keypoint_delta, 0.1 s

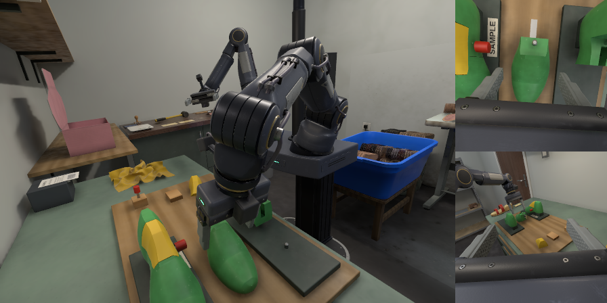R -121 70 930, -4 7 -100, -99 10 5, 110. L -24 263 334, -18 94 29, 85 1 52, 86. Base. Camera 356, -3 31 95, 100 9 0

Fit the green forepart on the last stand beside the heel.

R500500500 L493533510 B500500500
